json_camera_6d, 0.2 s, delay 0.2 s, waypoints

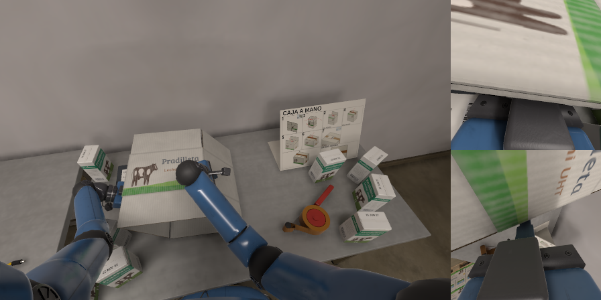R -47 103 820, 26 17 95, -26 -94 23, 0. L -321 197 870, 86 22 46, 13 78 -61, 60. Base. Head 0 52. Camera 880, 0 -62 -78
{"right": {"position": [-0.047, 0.103, 0.820], "rotation": [-0.929, 0.312, 0.199, -0.264, -0.936, 0.235], "gripper": 0.000}, "left": {"position": [-0.321, 0.197, 0.870], "rotation": [0.493, -0.587, -0.642, 0.132, 0.780, -0.612], "gripper": 0.060}, "base": [0.000, 0.000, 0.000], "head": [0.001, 0.900]}

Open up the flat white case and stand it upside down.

{"right": {"position": [-0.054, 0.107, 0.823], "rotation": [-0.931, 0.310, 0.192, -0.264, -0.936, 0.234], "gripper": 0.000}, "left": {"position": [-0.325, 0.197, 0.869], "rotation": [0.474, -0.595, -0.649, 0.130, 0.776, -0.617], "gripper": 0.060}, "base": [0.000, 0.000, 0.000], "head": [0.000, 0.899]}
